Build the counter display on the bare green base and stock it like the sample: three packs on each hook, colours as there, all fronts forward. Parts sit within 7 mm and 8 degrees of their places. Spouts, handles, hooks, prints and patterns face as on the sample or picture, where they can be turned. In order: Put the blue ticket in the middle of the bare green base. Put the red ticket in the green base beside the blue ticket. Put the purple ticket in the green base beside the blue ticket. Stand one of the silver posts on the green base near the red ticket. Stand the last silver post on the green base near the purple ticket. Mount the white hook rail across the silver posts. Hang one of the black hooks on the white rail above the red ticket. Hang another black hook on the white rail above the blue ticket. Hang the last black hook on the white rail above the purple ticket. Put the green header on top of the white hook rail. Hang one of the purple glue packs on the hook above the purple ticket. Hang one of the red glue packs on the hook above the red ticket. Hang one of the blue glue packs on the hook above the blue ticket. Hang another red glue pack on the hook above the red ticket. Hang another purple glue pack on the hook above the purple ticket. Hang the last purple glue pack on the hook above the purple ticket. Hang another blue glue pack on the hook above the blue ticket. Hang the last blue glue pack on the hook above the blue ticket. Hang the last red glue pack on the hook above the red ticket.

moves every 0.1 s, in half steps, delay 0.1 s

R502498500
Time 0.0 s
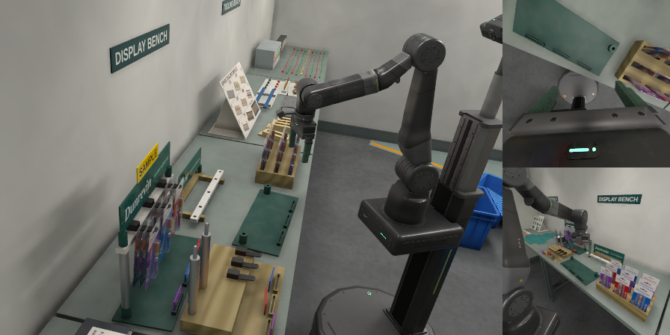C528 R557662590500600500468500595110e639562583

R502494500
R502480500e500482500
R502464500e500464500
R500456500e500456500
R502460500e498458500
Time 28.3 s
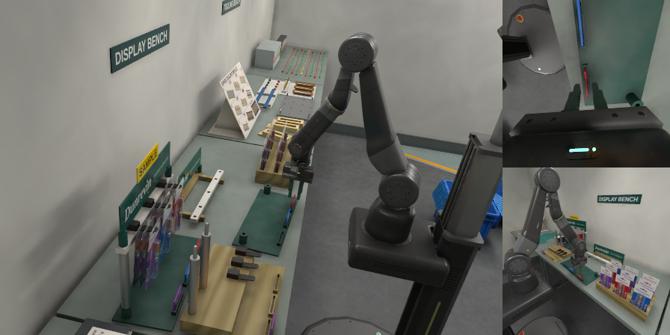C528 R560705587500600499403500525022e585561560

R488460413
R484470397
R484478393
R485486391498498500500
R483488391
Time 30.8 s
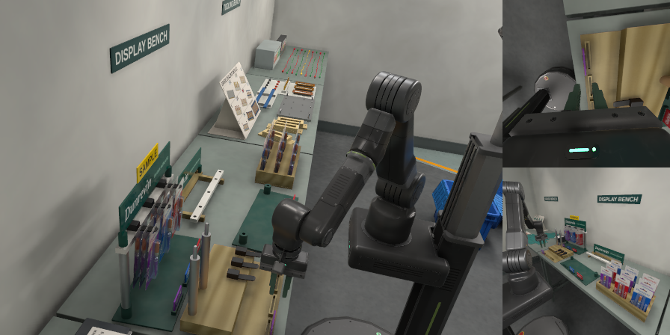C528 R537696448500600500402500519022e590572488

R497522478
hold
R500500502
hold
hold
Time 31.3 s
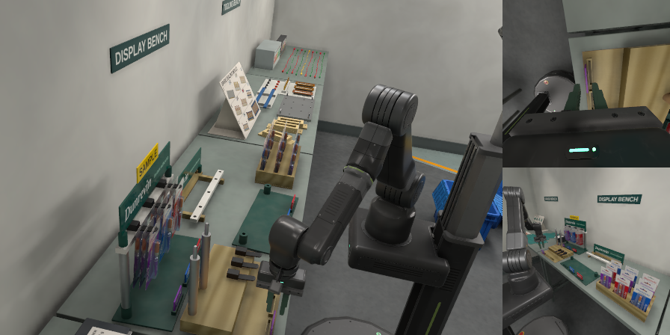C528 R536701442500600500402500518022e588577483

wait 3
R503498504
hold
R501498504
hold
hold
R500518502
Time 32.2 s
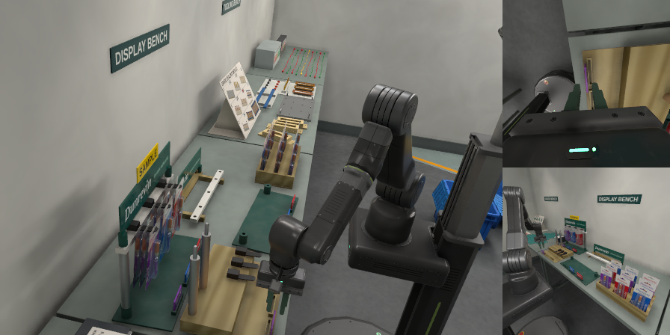C528 R536701442500600500402500518022e588576483

R500538502500502500500
R500550502
R500550502
R500534502
R500512502500500500500
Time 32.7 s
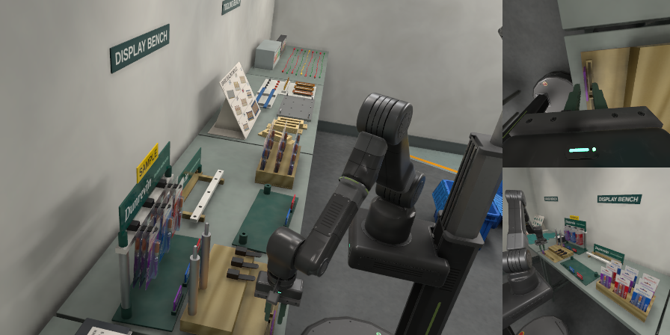C528 R536710442500600500402500519022e585582479

R502500502
R502498502500500500478
hold
hold
hold
hold
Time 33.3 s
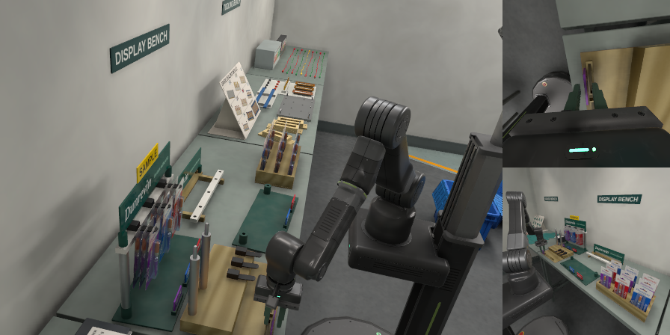C528 R536712442500600500402500519011e584583478

hold
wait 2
R500480502
R501460504
R503446516
R505442534500502500500
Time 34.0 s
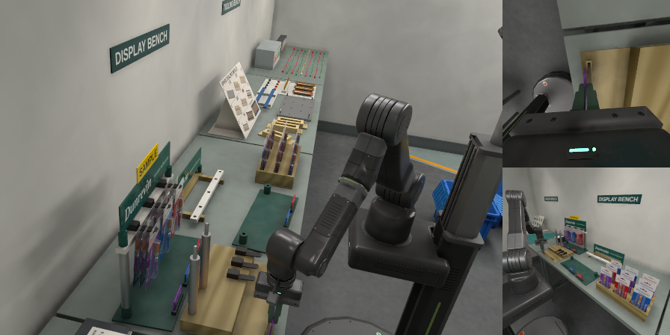C528 R535708442500600500402500519003e585580480

R509448563
R512460587
R513472600500502500500
R511482602
R512488604502502500500
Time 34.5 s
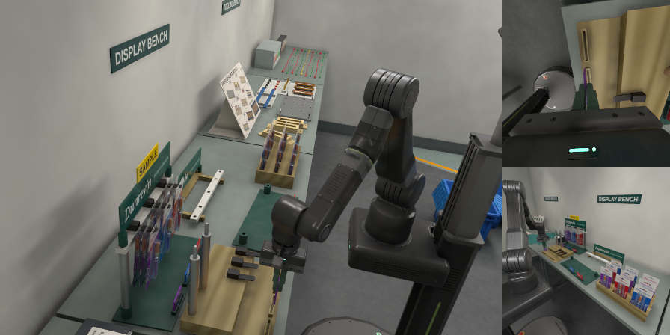C528 R538696460500600499402500520003e590569494

R512490606502502500500
R514494605
R514496605500502500500
R514498603
R514498605502502500500
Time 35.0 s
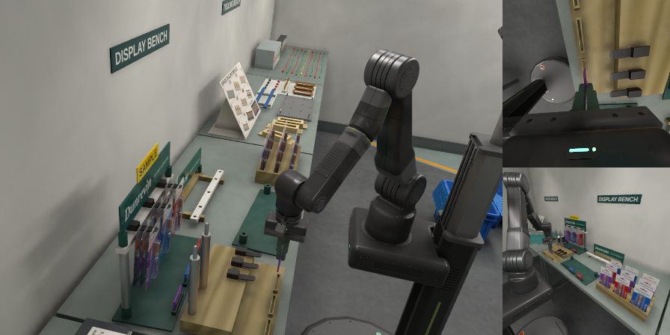C528 R541694488500600499402500522003e592561508

R512502606502502500500
R512504606
R514508603500502500500
R514512603
R513520600502502502500
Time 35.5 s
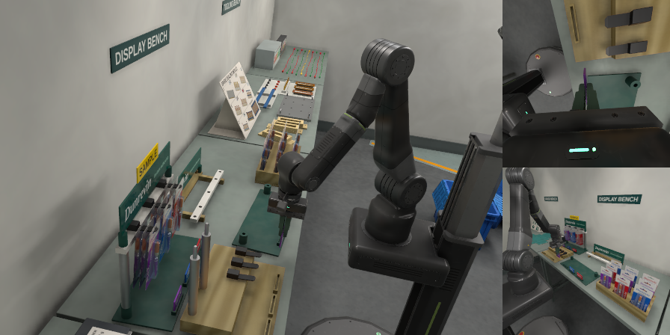C528 R544695516500600499403500524003e592558521

R511528592502504502500
R508536568
R505538542
R504526518
R503510505
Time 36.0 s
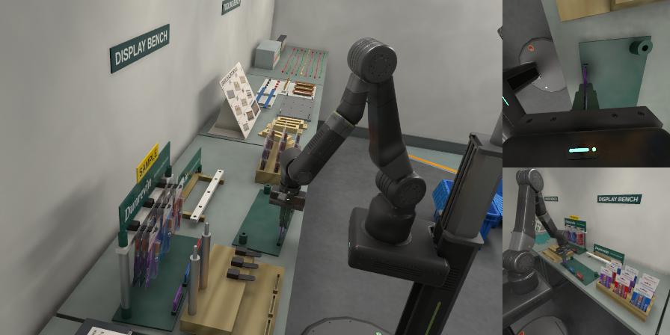C528 R546704537500600500403500525003e584561529

hold
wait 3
R500500500
R500500498
hold
hold
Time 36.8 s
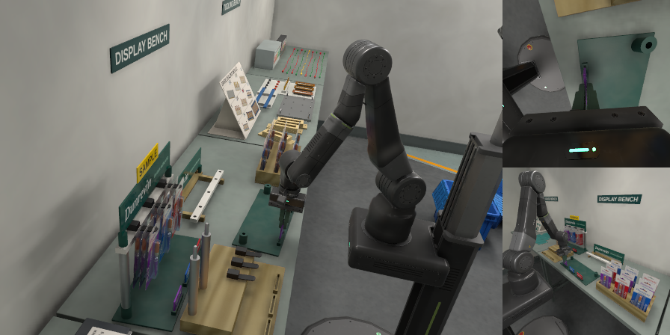C528 R546705537500600500403500525003e582561529

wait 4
R502504502
R503508504
R502510502
R502512502
R502514500
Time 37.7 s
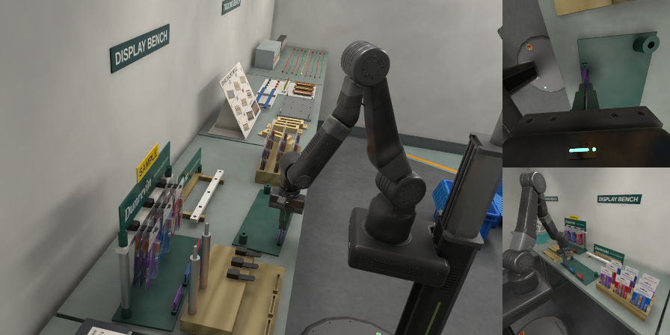C528 R546707538500600500403500525003e580562529

R502514500
hold
R500510502
R500510502500500498500
hold
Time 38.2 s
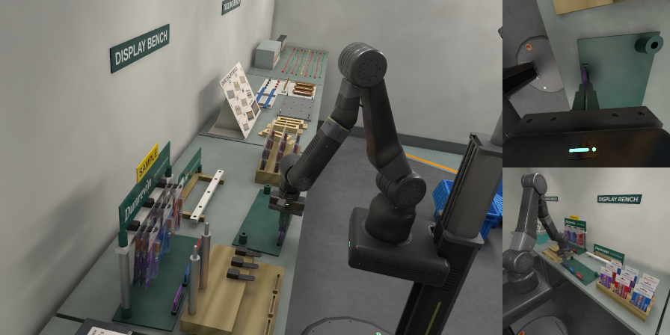C528 R546708538500600500403500525003e579563528

hold
R502498500
R502488502
R502486502502500500500
hold
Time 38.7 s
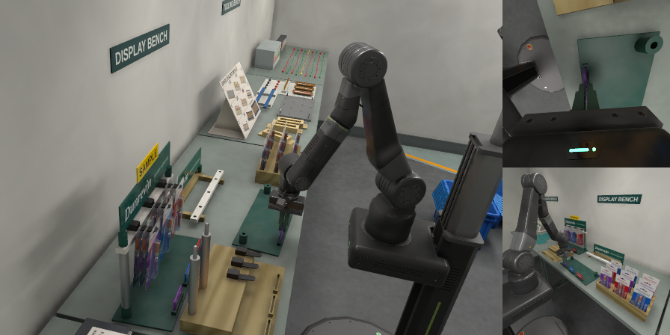C528 R546707538500600500403500525003e580563528

R500496500
hold
hold
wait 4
R502502500
R502506500
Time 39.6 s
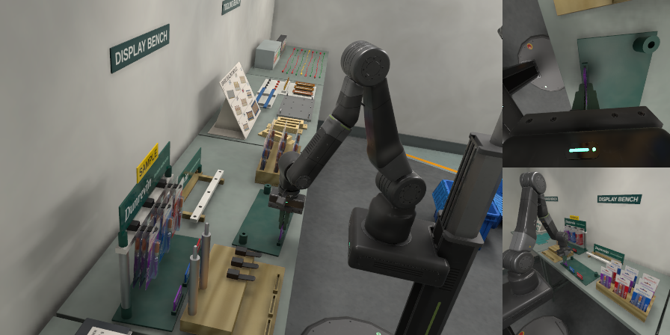C528 R546706538501600501403500526003e581562528

R502514500
R502518500
hold
hold
R500496500
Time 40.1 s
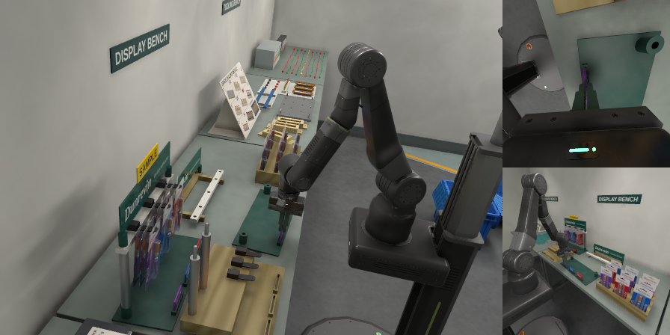C528 R546708538501600501403500525003e578563528

R500486500
R502486502
R502492502
hold
hold
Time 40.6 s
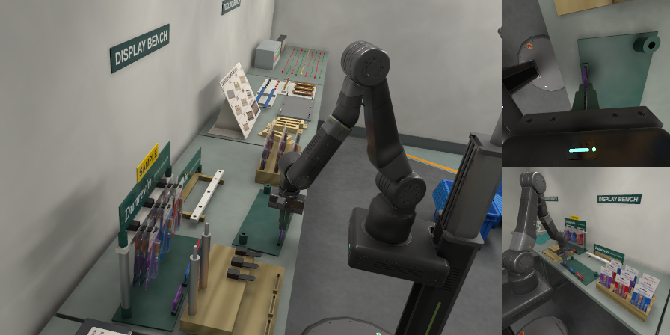C528 R546706538501600501403500525003e581562528

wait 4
R502502500
R500506500
R500514502
R500518502
R502512500500500502500
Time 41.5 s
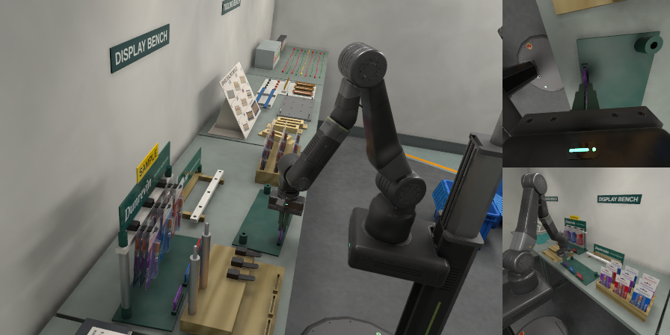C528 R546708538501600501403501525003e579563528

hold
hold
hold
R500508502
R500514502
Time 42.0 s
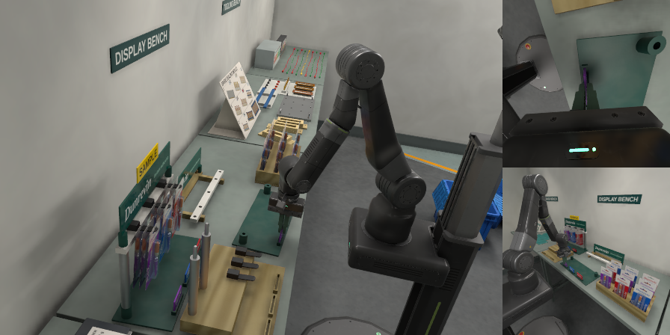C528 R546710537500600501403500525003e577564527

R500510502
R502502500
hold
hold
R502502502500500500519
hold
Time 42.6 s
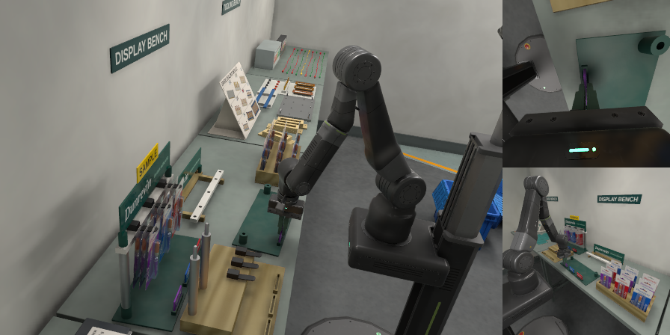C528 R546711538500600501403500525003e575566527

hold
hold
hold
hold
hold
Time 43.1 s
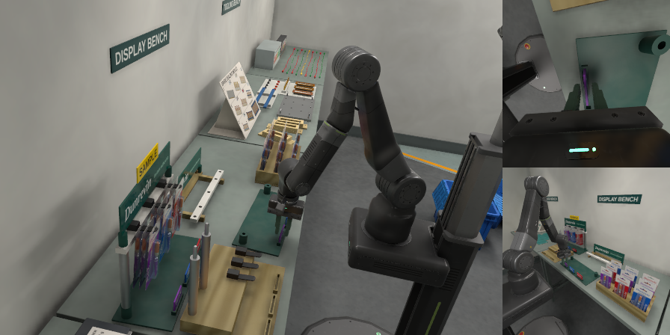C528 R546712538500600501403500525022e575566527

hold
hold
hold
R500480500
R500460498
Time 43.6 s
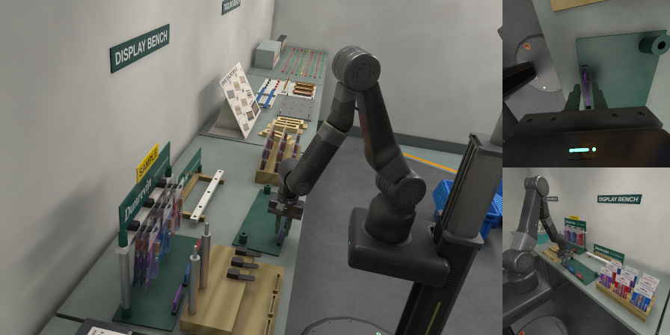C528 R546711538500600501403500525022e575566527

R496440493
R490428484498500500524
R477422468498498500500
R461424453
R453430442
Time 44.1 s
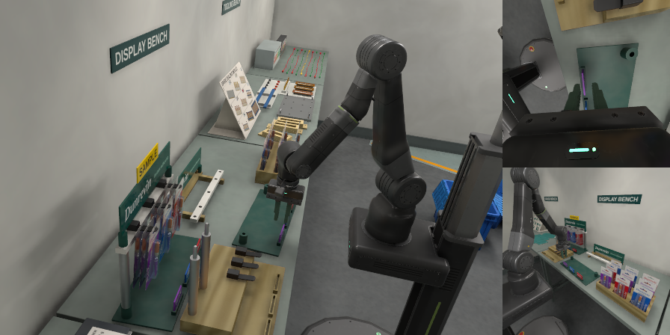C528 R542694532500600500403499525024e590557529

R450436439500498500500
R448440437
R448442435500498500500
R448444435
R445446434498498500500
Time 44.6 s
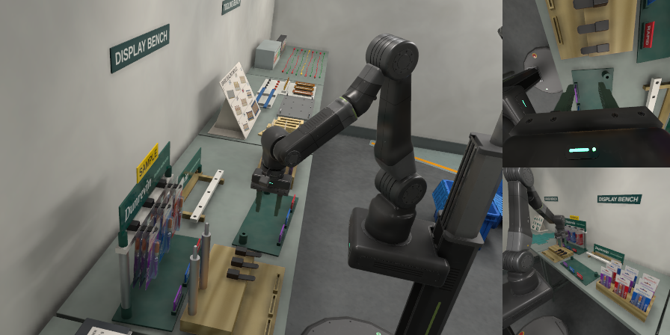C528 R528677515500600501403499523046e596556526

R445446434498496500500
R445448434
R445448432
R445448432498498500500
R445452432
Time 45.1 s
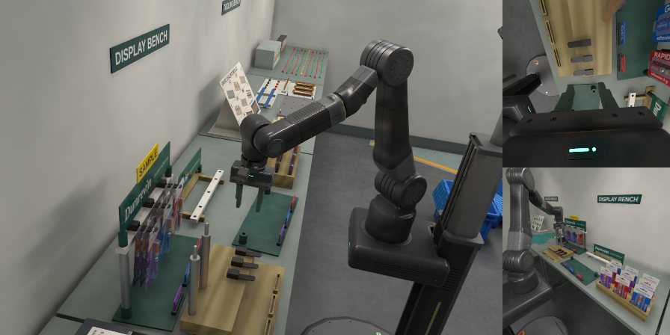C528 R513662497500600501402500521046e592558519

R444454430500498500500
R444454430500498500500
R442458430498498500500
R442466430498498500500
R447478433
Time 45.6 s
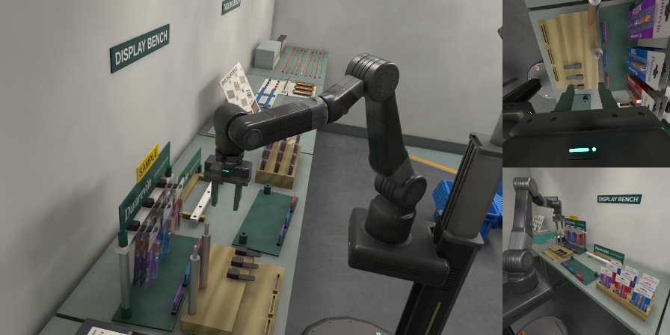C528 R497650477500600500402500519046e582566510

R461498451
R475514470498498502500
R491514488
R500506498
hold
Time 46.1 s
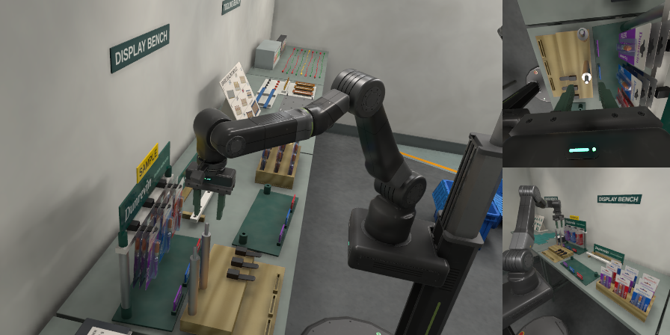C528 R489651467500600500402500518046e573575502

R502500502
hold
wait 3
R503496504
R505496503
hold
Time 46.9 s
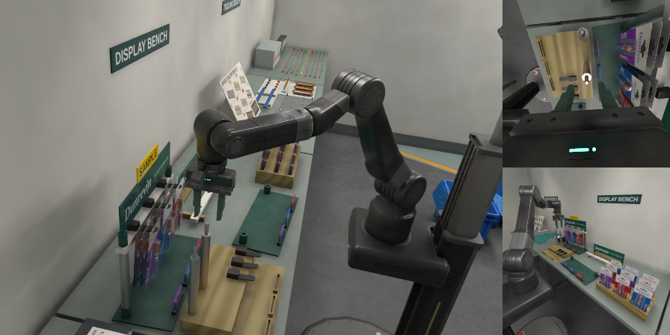C528 R489652467500600500402500518046e573575502

hold
hold
R500514502
R500532502
R500550502
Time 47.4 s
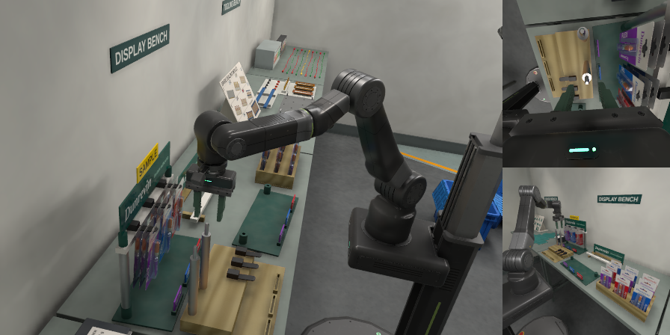C528 R489654467500600500402500518046e573575502

R502558502
R502562502500500500500
R502562502
R502556502
R502546502
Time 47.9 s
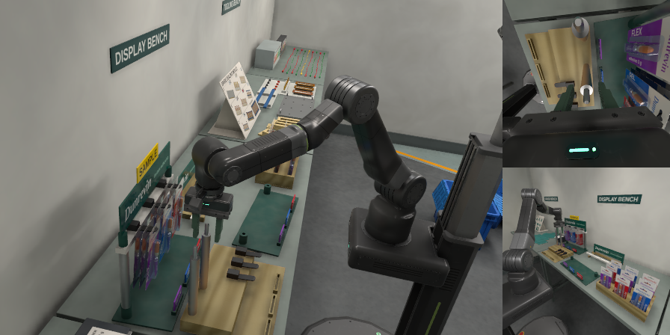C528 R488670467500600500402500518046e570578500

R505528503
R503510504
R502500502
hold
hold
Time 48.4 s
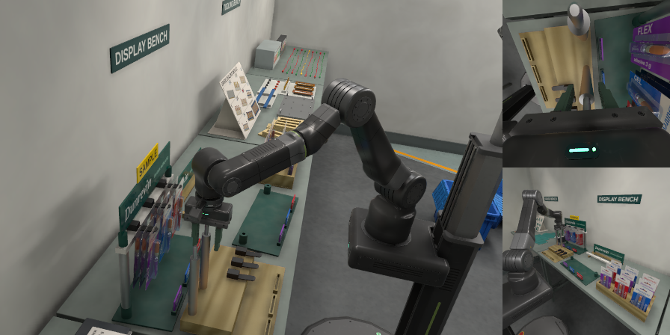C528 R489676468500600500402500518046e568580499

R502496502500500500460
R502496502500500500460
R502498502500500500460
hold
R502498502500500500465
hold
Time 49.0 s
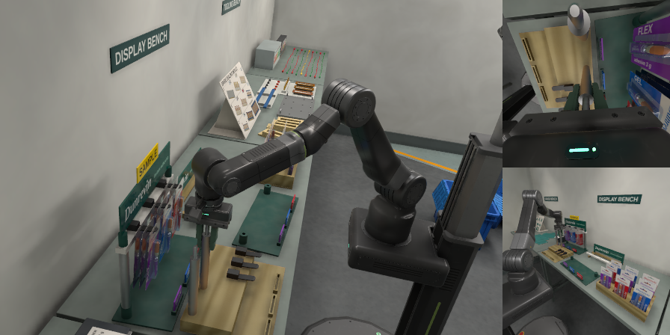C528 R489676468500600500402500518022e568580499

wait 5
R502478502
R502454502
R502434502
R503426505
R509432523
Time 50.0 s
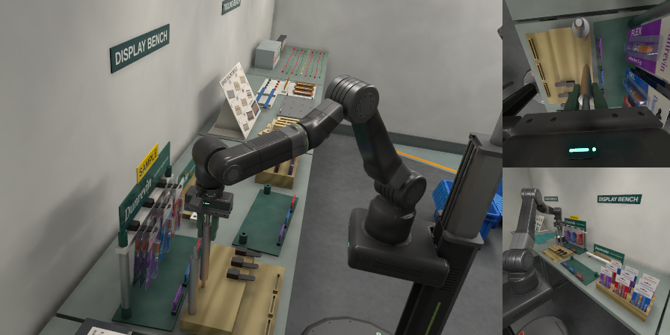C528 R489666468500600500402500518022e570578500

R518442545
R526456574
R532468593
R536478603
R538482604
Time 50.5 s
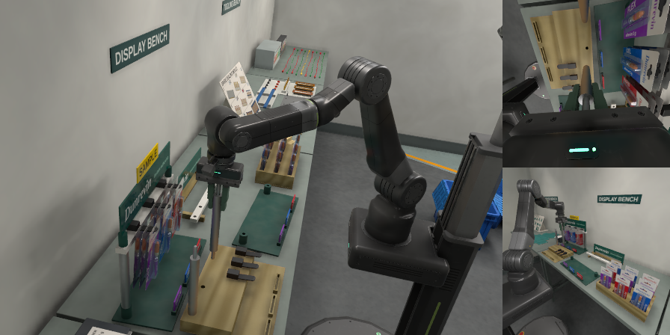C528 R494654485500600500402500518022e578568510

R538486604
R536488605
R536492605
R536494605
R536494605
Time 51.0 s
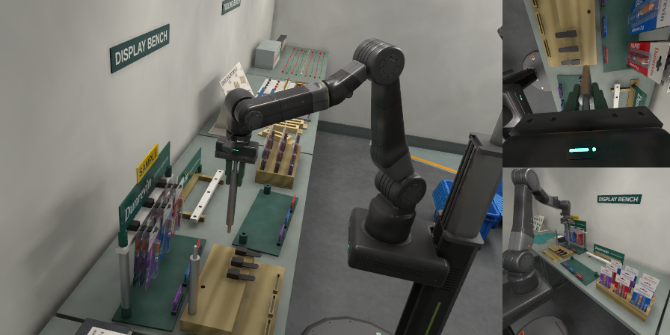C528 R503652513500600500402500518022e588559524

R538494604
R538496604
R536496605
R536496605
R536498603
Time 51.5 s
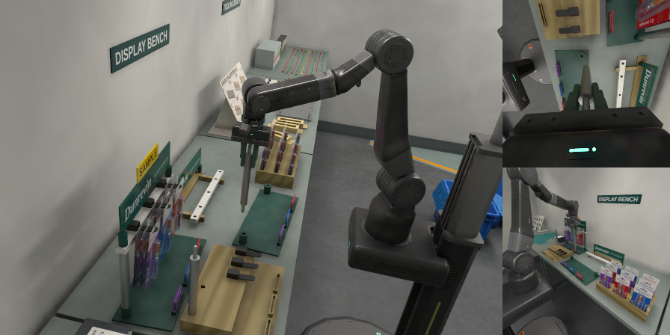C528 R513652541500600500402500518022e596555535

R536500603
R536500603
R536502605
R536504605
R536504603
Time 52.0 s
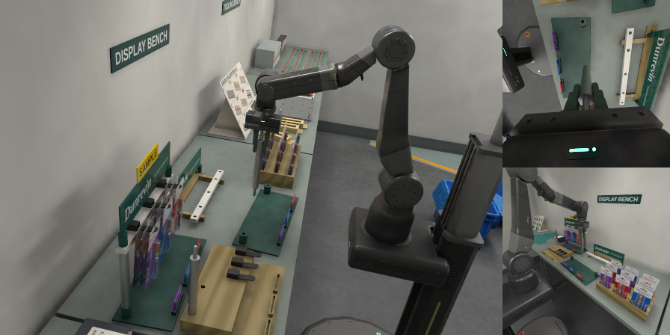C528 R522652569500600499402500518022e601553543

R536506603
R535510601
R535512601
R535518599
R532526593
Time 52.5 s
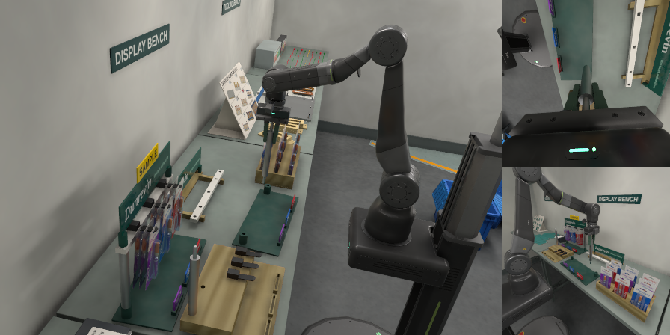C528 R532656597500600500402500518022e601553552

R525532572
R516534546
R508522519
R503508504
hold
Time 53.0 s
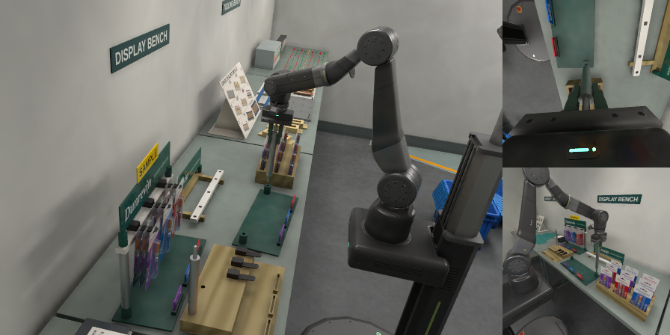C528 R536663612500600500402500518022e596556560

hold
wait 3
R501496496
hold
R501498496
hold
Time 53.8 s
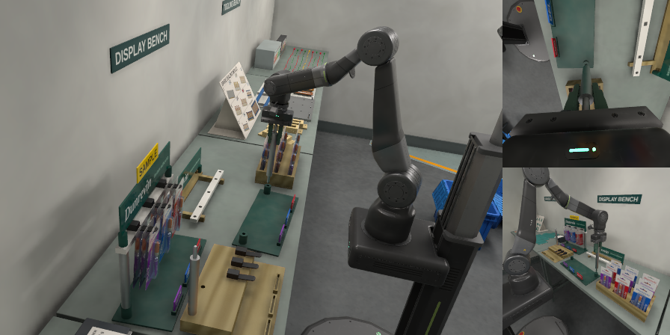C528 R536663611500600500402500518022e596556560

hold
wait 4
R502504498
R504512497
R504516499
R502516500
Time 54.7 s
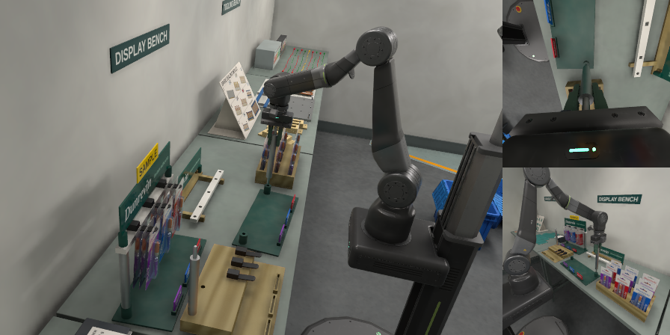C528 R536666611500600500402500518022e596557560

R502510500
R502502498
hold
hold
R502518498
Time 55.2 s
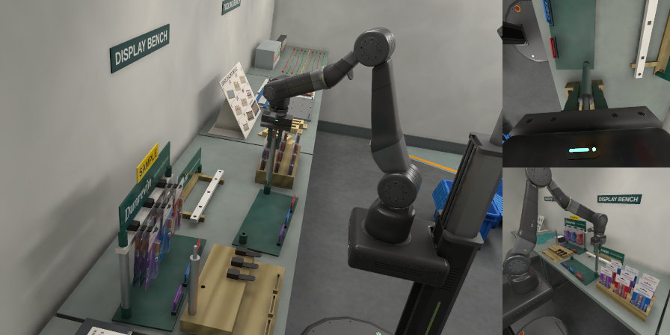C528 R536668611500600500402500518022e594557561

R502536498
R502536500
R502522500
R502508498
hold
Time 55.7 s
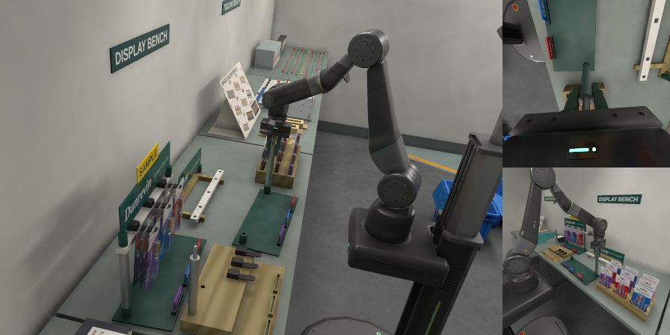C528 R536675611500600500402500518022e591559563

hold
hold
R502502500500502500524
hold
R502502498500500500500
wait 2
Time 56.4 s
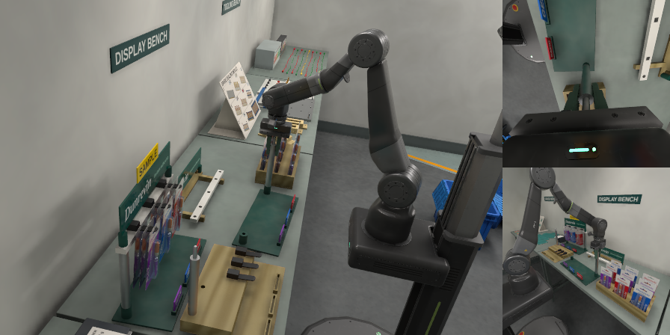C528 R536675611500600500402500519024e591559563

hold
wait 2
R502478500
R502456500
R502438500
R504428497
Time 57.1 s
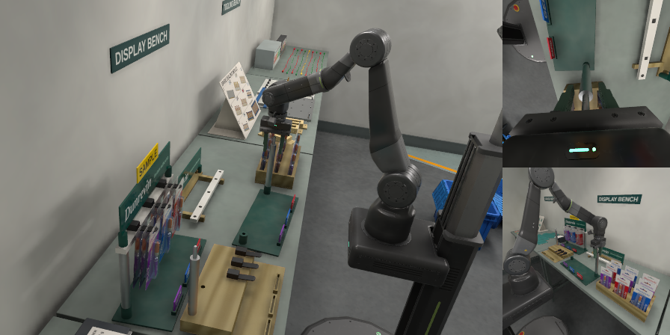C528 R536671611500600500402500518046e593558562

R502422498
R501424496
R496434480
R489446457
R479460429
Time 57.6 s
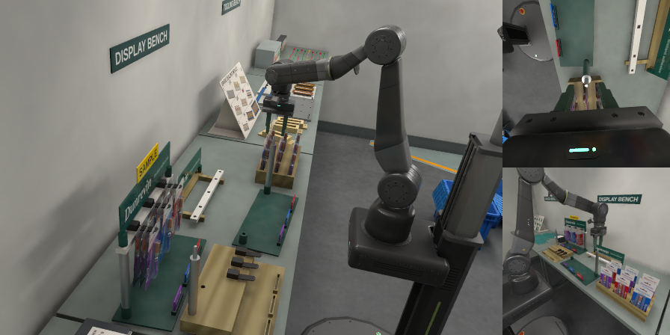C528 R536652609500600500402500518046e601554557

R472470408
R470478398
R470482396
R470486394
R470490394
